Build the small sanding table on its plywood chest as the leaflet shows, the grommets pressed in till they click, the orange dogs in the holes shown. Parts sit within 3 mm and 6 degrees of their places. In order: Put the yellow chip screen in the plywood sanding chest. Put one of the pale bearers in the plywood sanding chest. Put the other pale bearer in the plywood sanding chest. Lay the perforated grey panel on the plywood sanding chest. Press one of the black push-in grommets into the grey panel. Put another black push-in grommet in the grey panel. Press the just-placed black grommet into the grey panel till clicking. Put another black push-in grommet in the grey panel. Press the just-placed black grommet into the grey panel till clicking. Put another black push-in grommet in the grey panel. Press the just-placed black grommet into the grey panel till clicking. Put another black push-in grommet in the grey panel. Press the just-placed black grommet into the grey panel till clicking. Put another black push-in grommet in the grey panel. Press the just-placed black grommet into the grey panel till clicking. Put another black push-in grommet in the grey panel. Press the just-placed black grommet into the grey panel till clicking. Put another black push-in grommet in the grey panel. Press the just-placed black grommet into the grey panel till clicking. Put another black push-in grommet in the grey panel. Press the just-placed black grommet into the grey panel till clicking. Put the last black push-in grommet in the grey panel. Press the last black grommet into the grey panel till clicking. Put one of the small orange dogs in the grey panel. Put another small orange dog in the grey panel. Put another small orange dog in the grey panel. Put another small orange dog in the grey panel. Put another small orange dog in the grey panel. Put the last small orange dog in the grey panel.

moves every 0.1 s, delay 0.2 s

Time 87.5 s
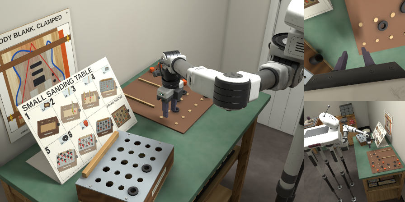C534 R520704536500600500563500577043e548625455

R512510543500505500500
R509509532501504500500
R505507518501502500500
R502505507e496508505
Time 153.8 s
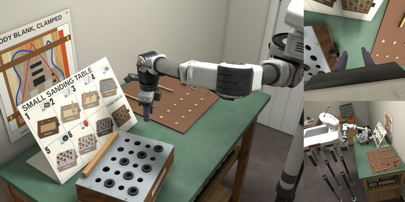C534 R499699524499600500524501597043e550616455

R518505551500497499500
R518505552500496500500e477504533
R518505553500496500500
R518505552501496500500
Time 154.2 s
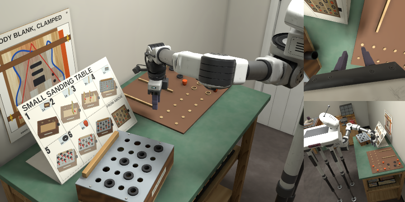C534 R507701546500600500518500598043e540616468

R518505552501496500500
R518506552501496500500
R518505552500496500500
R518505552500496500500
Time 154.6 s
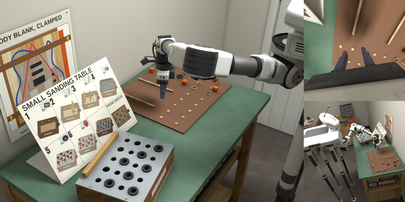C534 R515703571500600500511500599043e532618486

R518505552500496500500
R518505552501496500500
R518505552501496501500
R518505552501496501500
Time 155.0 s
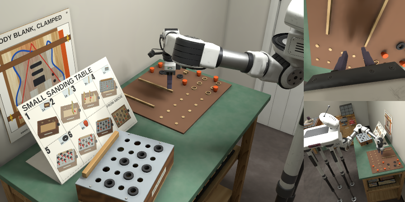C534 R523706593501600500505500600043e527620507

R519505552500497500500
R519505551500497500500
R517505549501496500500
R514504540501497500500
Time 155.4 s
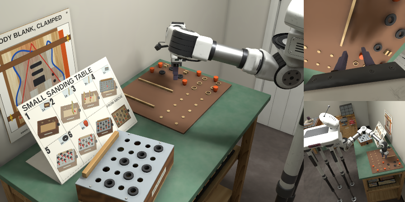C534 R531708616500600499500501600043e527624529

R511504529500498500500
R506505516
R502505507
hold
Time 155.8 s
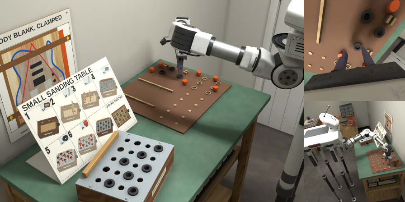C534 R535710628500600499497501600043e530627542

R500501500501500500500
hold
hold
hold
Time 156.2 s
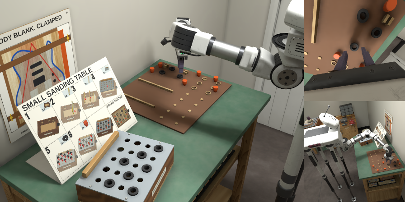C534 R535711629500600500496500600043e530628542

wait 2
R499503500
R499508500
R499515500
R500518500500500501500
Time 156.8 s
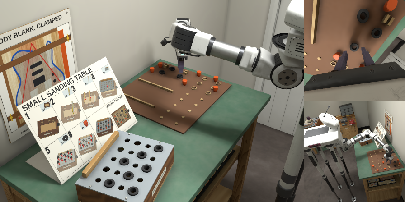C534 R535713629500600500496500600043e530628542

R500516500
R500511500
R500505500
hold
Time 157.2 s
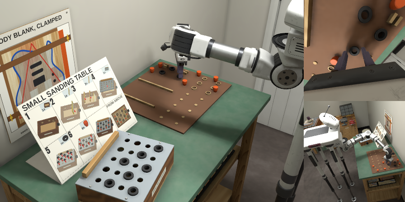C534 R535719629499600500496500600043e530632543

hold
R500500500500500500460
R500500500500500500460
R500500500500500500460
hold
R500500500500500500461
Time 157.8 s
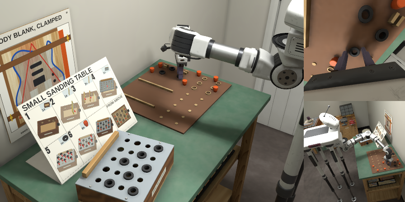C534 R535719629499600500496500600039e530632543

hold
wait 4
R500493499
R499486497
R496481488500501500500
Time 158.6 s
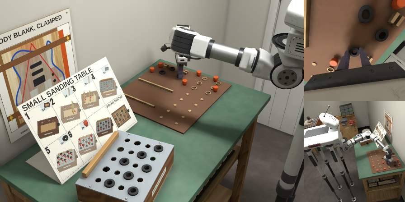C534 R535719629499600500496500600030e530631543

R492481476499502500500
R488483464499503500500
R485486457500504499500e492490456
R483490451500504499500
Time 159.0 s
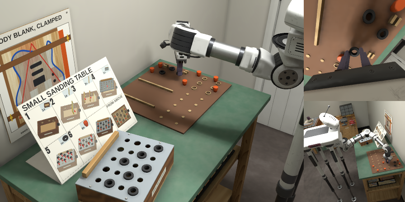C534 R533711622499600500498500600030e528625533

R482493448500504500500
R482494447499505500500
R482494446499505500500
R482494446499505500500
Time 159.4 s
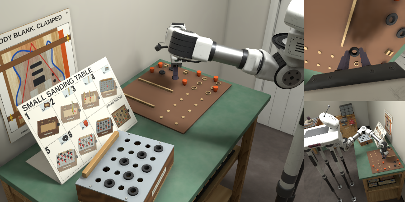C534 R526707601499600501505499600030e527621511

R482494446500505500500
R482493447500504499500
R483494447499504499500
R483494447499505500500
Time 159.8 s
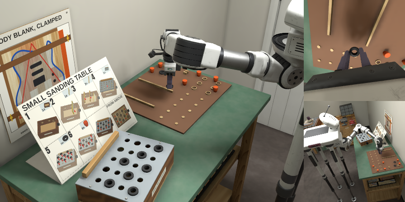C534 R517704575499600501513499599030e531617489

R482494447499505500500
R482493446500505500500
R482493446500504500500
R482494446499504500500
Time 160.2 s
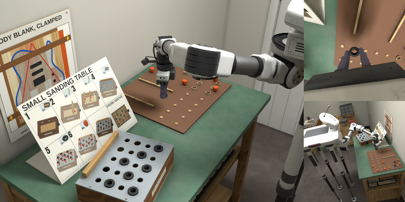C534 R510701552500600500520500598030e540615470

R482494447499505500500
R482494447500505500500
R483493447500504500500
R483493447500504500500
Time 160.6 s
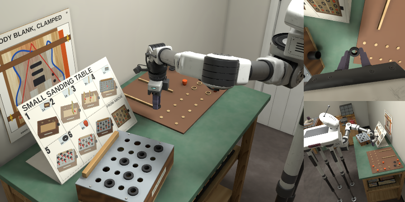C534 R503699532499600500526500597030e550615456

R482494447499505500500
R482495447499505499500e519507480
R483494447500505500500
R483494448500504500500
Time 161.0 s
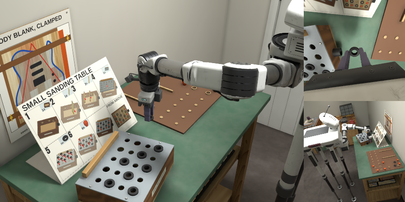C534 R496696509500600500533500594030e560616446

R484496452500504500500
R488500463499503500500
R492504475499502500500
R496506488
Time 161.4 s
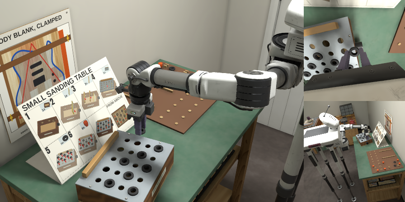C534 R489694488500600501539499592030e565619441

R499506496
hold
hold
hold
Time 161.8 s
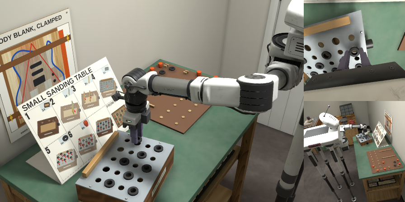C534 R487696483500600500540500592030e566620440

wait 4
R499503500
R499505501
R500505501
R500505501
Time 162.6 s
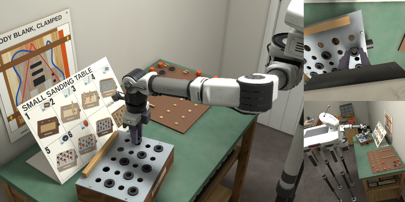C534 R487697483500600500540500592030e565621440

R500505500
R500504500
R500503500
hold
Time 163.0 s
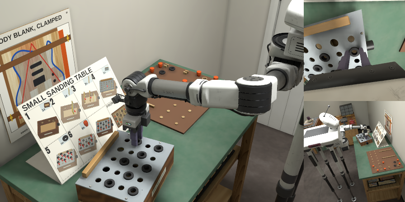C534 R487699483500600500540500592030e565622440

hold
R500500500
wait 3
R500500500500500500510
R500500500500500500507
hold
hold
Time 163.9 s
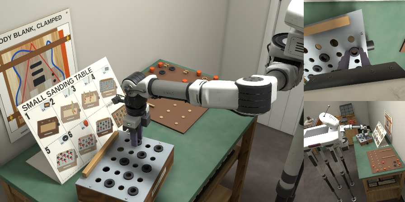C534 R487699483500600500540500592038e565622440

R500499500
R500497500
R500496500500500500482
R500497500
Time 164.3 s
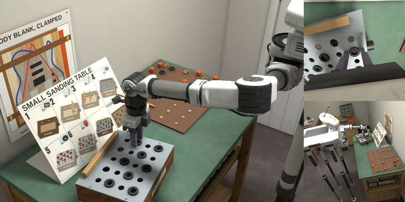C534 R487699483500600500540500592037e565621440

hold
hold
R500502500
R500505500
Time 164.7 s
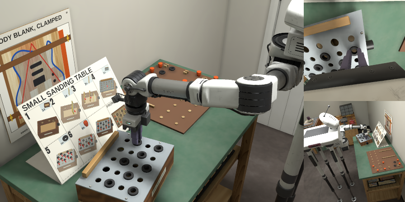C534 R487698483500600500540500592019e565621440

R500509500
R500512500
R500514500
R500514500
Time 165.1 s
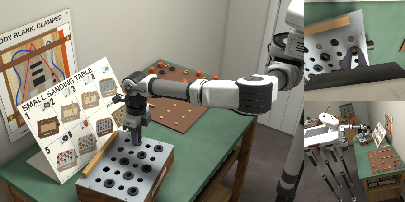C534 R487699483499600500540500592019e565622440

R499511500
R499503500
R500498500
R500497500
R500497500
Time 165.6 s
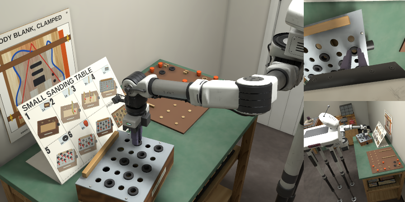C534 R487699483500600500540500592019e565621440

hold
hold
R500495501
R501490505500501500524
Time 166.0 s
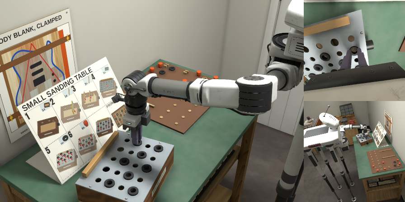C534 R487698483500600500540500592019e565621441

R503491516500504500500
R505497529500506500500
R507501542500508500500
R508503550500509500500
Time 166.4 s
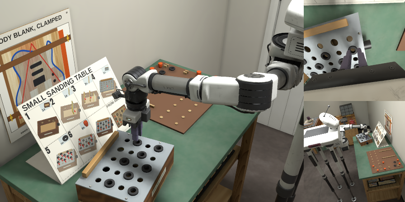C534 R488695488500600500543500590033e564619442

R509504555500510500500
R510505555500511500500
R510506555500511500500
R509506555500511500500
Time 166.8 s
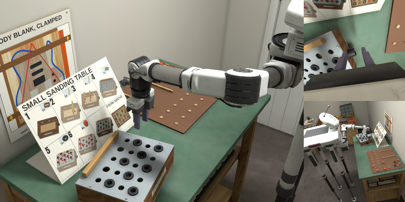C534 R492696512500600500557500582043e555619450

R509506556501511500500
R509505555501510500500
R510505555500510500500
R510506555500511500500
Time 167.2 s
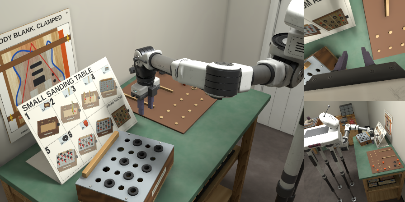C534 R496699533500600500568500573043e544620462

R509506555500511500500
R509505555500510500500
R510505555501510500500
R510505555501511500500
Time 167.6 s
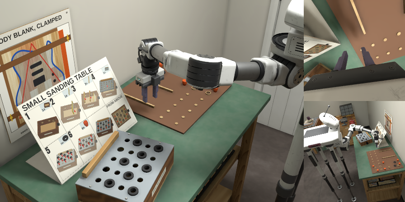C534 R499701557500600500579500562043e533622478

R510505555500511500500
R510505555500511501500
R509506555500510501500
R509506555501510500500
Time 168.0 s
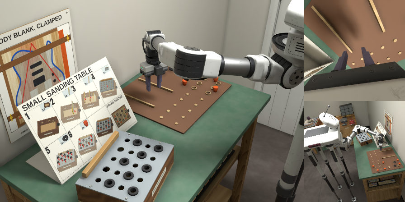C534 R504703581500600500588500548043e527626498

R510505555501511500500
R510505555500511500500
R510505555500510500500
R510505555500510500500
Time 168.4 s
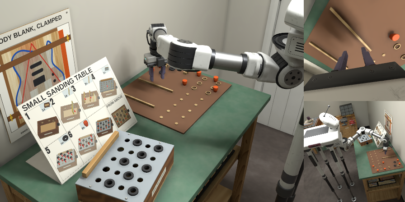C534 R507706604500600500594500534043e525630520

R510505554501511500500
R509505552501510500500
R507505544501508501500
R506505533500506501500
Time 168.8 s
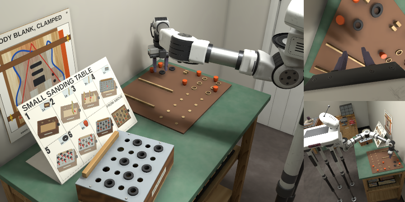C534 R512708630501600500599499517043e529635543

R503505518500504500500
R501505507501502500500
hold
hold
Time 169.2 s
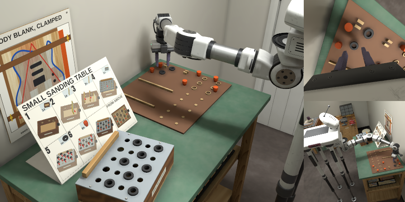C534 R514710639500600499599500511043e533638553

hold
hold
hold
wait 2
R500504500
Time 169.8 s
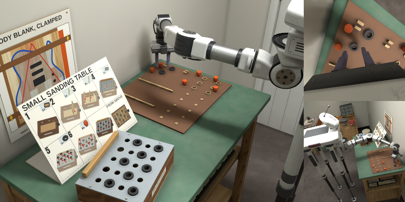C534 R513711640500600500599500511043e533638552

R499509500
R499515500
R499519500
R500517500
R500511500
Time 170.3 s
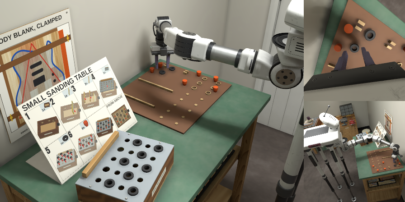C534 R513715640500600500599500511043e533641553

R500505500
hold
hold
R500500500501500500460
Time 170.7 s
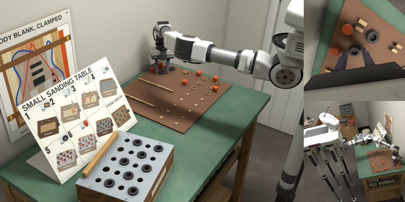C534 R513719640500600500599500511043e533643553

R500500500501500500460
R500500500500500500460
R500500500500500500460
hold
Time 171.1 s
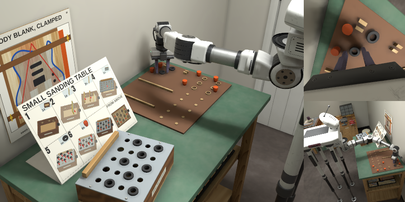C534 R513719639500600501599500511033e533643553

R500500500
hold
hold
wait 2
R500494500
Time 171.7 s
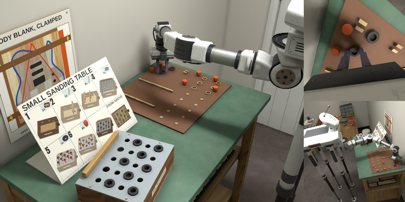C534 R513719640500600501599500511030e533643552

R499488497
R497486487500499500500
R494487475
R491489462500498499500
R489490452499498499500
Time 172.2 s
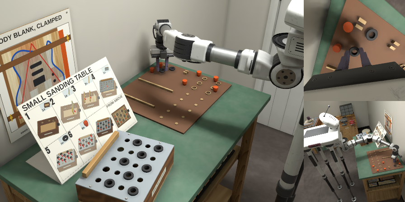C534 R512715636500600501599500512030e530639546

R488491448499498500500
R488491447499498500500
R488491447500497500500
R488491447500497500500
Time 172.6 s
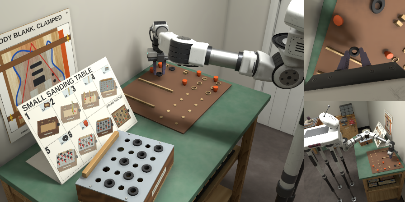C534 R507710613500600501599500515030e525633525

R487490447
R487490447499498499500
R486490447499497499500
R486491447499497500500
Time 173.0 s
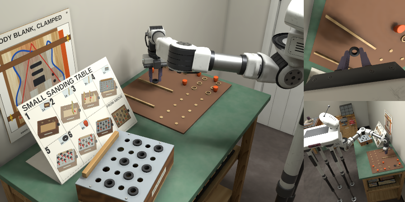C534 R503706593499600501598500518030e525629504

R486491447500498500500e511495454
R486491447500498500500e513496456
R485491447500497499500e514497460
R485491448499497499500
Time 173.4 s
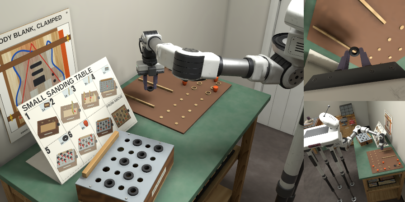C534 R497702570500600501598500521030e530626484

R485490448499498500500
R485490448500498500500
R485491448500497500500
R485491448
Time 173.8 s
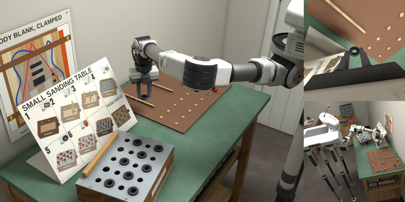C534 R490698545500600501597500525030e538624469

R485490448499498500500
R485490448500497500500
R485491448500497500500
R484491447500498500500
